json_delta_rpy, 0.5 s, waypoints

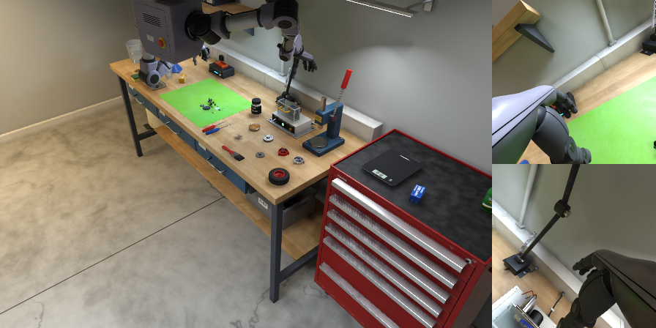R 487 -386 310, 0 0 -100, 100 0 0, 96, tips 15 -12 123, 26 105 124, 5 106 125, -16 106 122, -40 102 103. L 382 285 218, 0 0 -100, -100 0 0, 64, tips 15 -7 124, 24 -86 125, 5 -86 125, -14 -87 121, -36 -86 110. Base. Camera -1008 -1473 1152, 56 56 -61, 69 -72 -3

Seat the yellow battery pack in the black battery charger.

{"left": {"position": {"x": 5.1, "y": 54.9, "z": -29.4}, "rotation": {"roll": -0.2, "pitch": 0.0, "yaw": 28.3}, "grip": 0.66, "thumb": {"thumb_x": 0.2, "thumb_y": -0.3, "thumb_z": 0.0}, "index": {"index_x": -0.1, "index_y": 0.7, "index_z": 0.0}, "middle": {"middle_x": 0.0, "middle_y": -0.2, "middle_z": 0.0}, "ring": {"ring_x": -0.1, "ring_y": 0.3, "ring_z": -0.2}, "little": {"little_x": 0.5, "little_y": 0.3, "little_z": 0.0}}, "base": {"forward": 0.2, "left": 0.0, "turn_left": 0.0}}
